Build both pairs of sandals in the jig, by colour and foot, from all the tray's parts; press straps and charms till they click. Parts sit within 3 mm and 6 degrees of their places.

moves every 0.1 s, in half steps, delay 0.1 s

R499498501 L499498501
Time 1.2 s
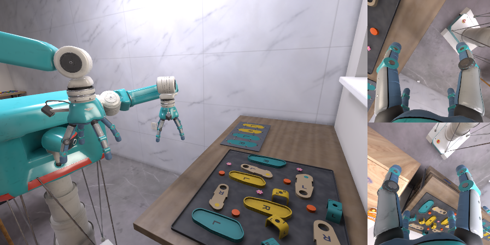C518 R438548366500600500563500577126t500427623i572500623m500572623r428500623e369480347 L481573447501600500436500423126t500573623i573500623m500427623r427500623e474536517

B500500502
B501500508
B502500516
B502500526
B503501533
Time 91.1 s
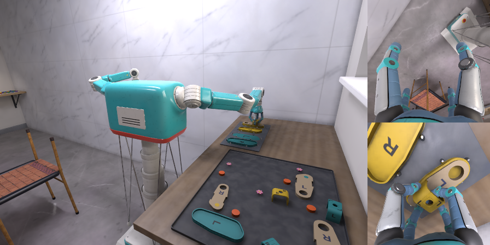C518 R621611575500600499550501587046t500471623i510500617m500531623r491500616e581560515 L401573635500600501587500451126t500573623i573500623m500427623r427500623e333535616

hold
R500498497t500528485i487501491m500461478r513500490
R501500496t500535479i478501483m500453468r522500482
R501504496t500536477i479501483m500453466
R500508497t500535478i483501488r517500487
R500514497i486501491m499453468r515500489
R500520497
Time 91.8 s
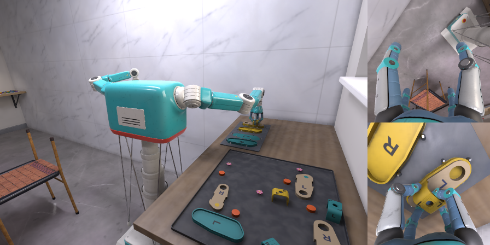C518 R621611574500600500550500587045t500473622i505500613m500531622r495500613e581561514 L401573635500600501587500451126t500573623i573500623m500427623r427500623e333535616

R500524497
R500526497
Rt500534480i482500485r516500486
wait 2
R500516497t500519492i491500493m500472489r509500494
R500510497t500500499i500500501m500499500r501500500
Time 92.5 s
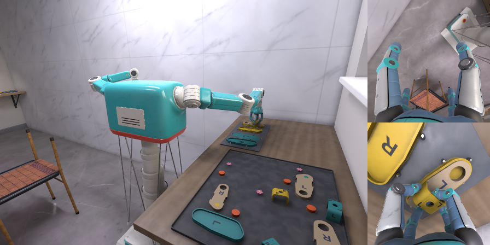C518 R621612574500600500550500587045t500473622i504500614m500531622r496500613e580561514 L401573635500600501587500451126t500573623i573500623m500427623r427500623e333535616

R500504497t500498500i501500500m500501500r499500500
R500498497t500498500i502500500m500502500r498500500
R500494497t500497500i503500500m500502500r497500500
Rt500492501i515500504m500507501r485500505
Rt500489501i528500507m500509500r473500507
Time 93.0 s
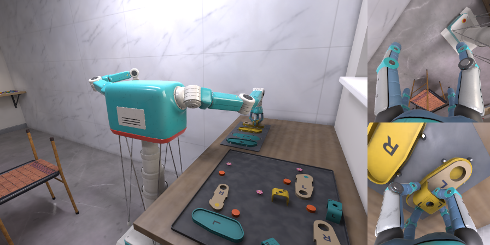C518 R621612574500600499550501587054t500468622i510500616m500535623r491500615e581561514 L401573635500600501587500451126t500573623i573500623m500427623r427500623e333535616

Rt500493501i530500507m500506500r475500507
Rt500499501i519500505m500501500r481500505
R499496499t500502500i511500502m500497500
R499486499i508500502r495500501
R500474500r496500501
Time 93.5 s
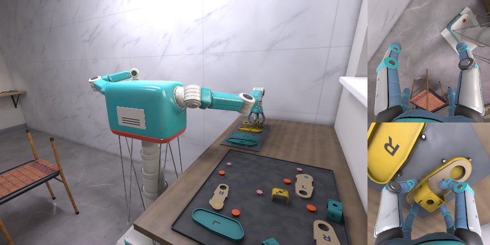C518 R621610574500600499550501587063t500462623i537500623m500539623r465500623e581560514 L401573635500600501587500451126t500573623i573500623m500427623r427500623e333535616

R500464500i502500500
R499466499i499500500
R499478499
hold
hold
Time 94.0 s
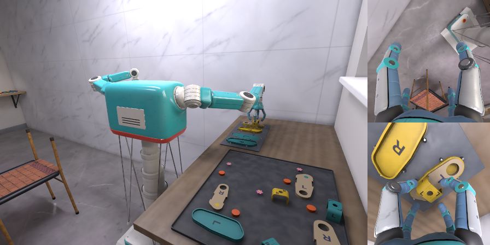C518 R621604574500600499550501586062t500463623i538500623m500538623r462500623e581558514 L401573635500600501587500451126t500573623i573500623m500427623r427500623e333535616

hold
R498492496500502500500t500508500i492500500m500492500r509500500
R498486487500504500500t500511500i488500500m500488500r512500500
R495484463500512500500t500511500i488500500m500488500r513500500
R492484437500520500500t500503500i497500500m500497500r503500499
R487488406501530501500t500510497i486500495m500486495r515500494e515502393
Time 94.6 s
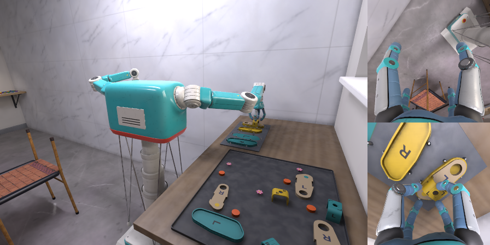C518 R620602567500600499557501582040t500474623i527500623m500527623r474500623e583558505 L401573635500600501587500451126t500573623i573500623m500427623r427500623e333535616

R483494381501540501500t500503500i496500500m500497500r504500500e509494366
R480498365500544500500t500507497i488500496m500489496r512500496
R480498362500546500500t500516492i476500488m500476488r523500488
R481496374500542500500t500501500i497500500m500498500r502500500
R482496388500538503500t500506499i491500497m500491497r509500497e475434395
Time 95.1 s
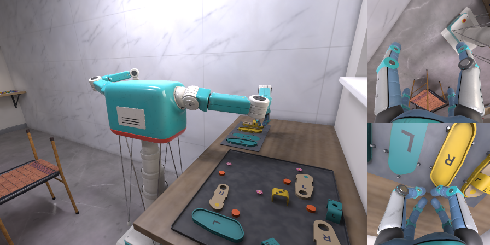C518 R617601533500600500584500554008t500488617i508500616m500509616r493500616e583552469 L401573635500600501587500451126t500573623i573500623m500427623r427500623e333535616

R485498402500532503500t500490505i515500507m500514507r485500507e472426414
R488498417500526500500t500493504
R489500428500524500500e474456451
R489502434499522501500e473488452
R490502430499524501500t500499500r497500501e470522447
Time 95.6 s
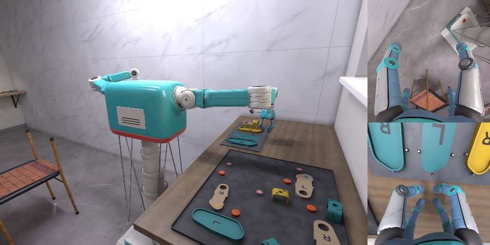C518 R614602513499600500595500532030t500478623i521500623m500521623r479500622e577538453 L401573635500600501587500451126t500573623i573500623m500427623r427500623e333535616

R487500412499528501500e459558432
R485498390500534500500
R484498376500540500500
R482498367497546500500
R480498362499546499500
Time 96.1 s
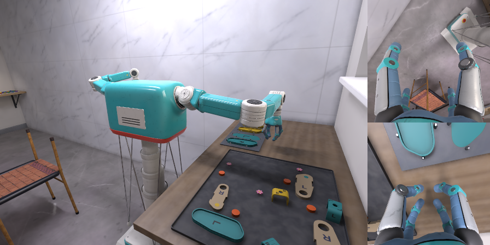C518 R611602485499600501600501501031t500478623i523500623m500522623r477500623e565549434 L401573635500600501587500451126t500573623i573500623m500427623r427500623e333535616

R480498362500546500500
R481498361500546500500
R480498362497546500500
R480500362497546500500
R480498362500546500500e441496470
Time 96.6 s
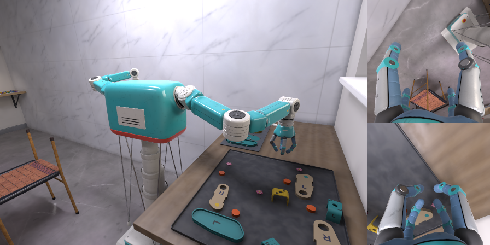C518 R607602444500600500589501455031t500478623i523500623m500522623r477500623e541556416 L401573635500600501587500451126t500573623i573500623m500427623r427500623e333535616

R483498362500546500500e452504479
R481498361499546499500e461516487
R480500362497546500500e470514492
R479500364499546501500e483494493
R480498365500544500500e494484495
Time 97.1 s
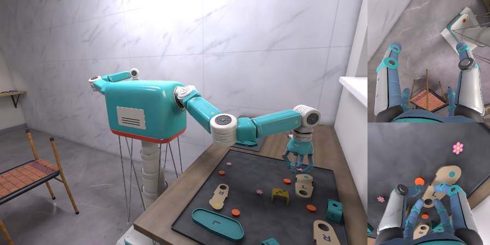C518 R603602410499600500565501424031t500478623i523500623m500522623r477500623e532558412 L401573635500600501587500451126t500573623i573500623m500427623r427500623e333535616

R482498369499544499500
R485502390497538500500
R488508414497528500500
R494510447497516500500
R497508473499508499500
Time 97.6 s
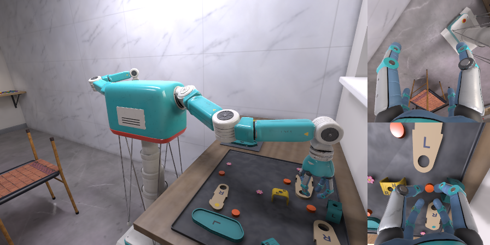C518 R600603381500600501536501407031t500478623i523500623m500522623r477500623e535554412 L401573635500600501587500451126t500573623i573500623m500427623r427500623e333535616

R499502492500504500500
hold
hold
hold
hold
R497514500t500501500i498500500m500498500r502500500
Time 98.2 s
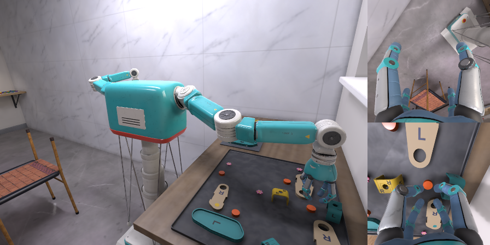C518 R600604379500600500534501406031t500478623i523500623m500522623r477500623e536554413 L401573635500600501587500451126t500573623i573500623m500427623r427500623e333535616

R496532499t500505498i493500497m500493497r507500497
R496544499t500502499i497500499m500497499r504500499
R497546500t500500501i500500501m500501501r500500501
R499536501i503500502m500503502
R500524500t500499501
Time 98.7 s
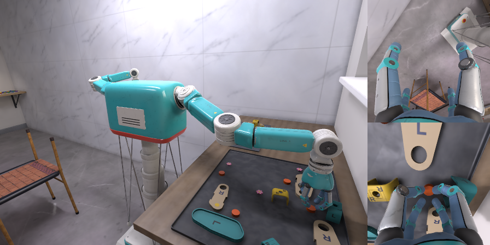C518 R599613379500600500534501406026t500480622i519500622m500519622r481500622e536558413 L401573635500600501587500451126t500573623i573500623m500427623r427500623e333535616

Rr499500500
hold
R500498500
hold
Rt500505500i495500500m500495500r504500500
Rt500503498i495500498m500495498r504500498
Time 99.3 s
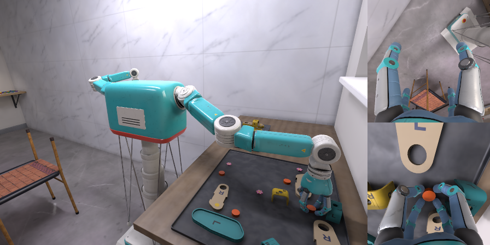C518 R599617379500600500534500406028t500479623i521500623m500521623r479500623e536560414 L401573635500600501587500451126t500573623i573500623m500427623r427500623e333535616

Rt500506497i491500496m500491496r509500496
Rt500501499i498500499m500498499r501500499
Rt500504499i494500498m500494498r505500499
Rt500506498i492500497m500492497r507500497
Rt500506498r508500497
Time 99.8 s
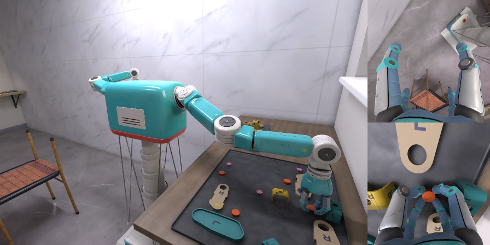C518 R599617379500600500534501406022t500482622i518500623m500518623r482500622e536560414 L401573635500600501587500451126t500573623i573500623m500427623r427500623e333535616

hold
hold
R502474504
R501448511
R502432534500494500500
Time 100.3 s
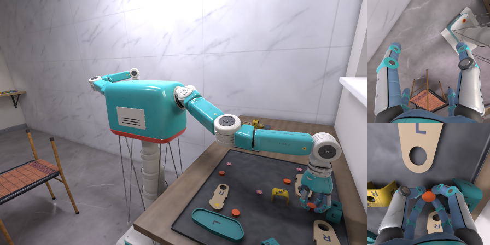C518 R599613380500600500534500406022t500483622i518500623m500518623r482500622e536559414 L401573635500600501587500451126t500573623i573500623m500427623r427500623e333535616

R504432559500490500500
R507454592500484500500
R508480614500480500500
R509494628500478500500
R510498634501476501500
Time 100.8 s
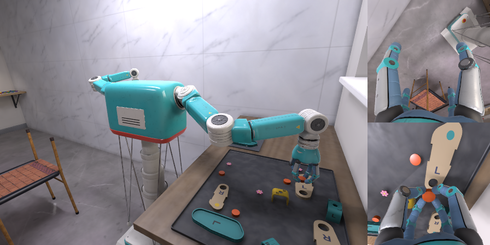C518 R600601405500600499548499412022t500483622i518500623m500518623r482500622e529558411 L401573635500600501587500451126t500573623i573500623m500427623r427500623e333535616

R511498635503476500500
R511498635503478500500e525512511
R510498637501478501500e535508515
R508498636501476501500e547504520
R510498634501476499500e553506525
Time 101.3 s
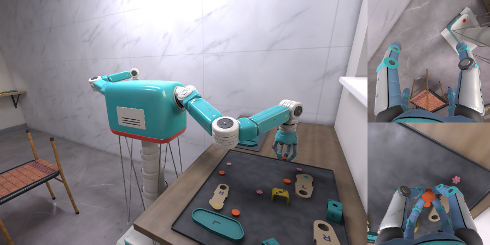C518 R601601438499600500564500423022t500483622i518500623m500518623r482500622e534561413 L401573635500600501587500451126t500573623i573500623m500427623r427500623e333535616

R511498635501476499500
R510496634501478501500
R510496634501478501500e575470539
R510498634501476499500e576454543
R508498633501476499500e579462556
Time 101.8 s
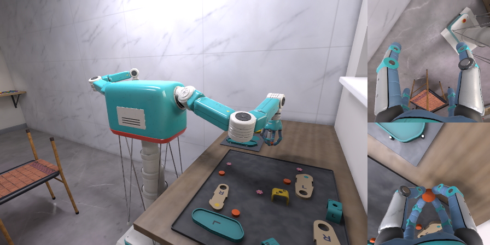C518 R603601475500600499579500439022t500483622i518500623m500518623r482500622e551559423 L401573635500600501587500451126t500573623i573500623m500427623r427500623e333535616

R508498630501478501500e578486572
R509496628501478501500e576484580
R509496620503480500500
R507498607501482499500
R508496600501482499500
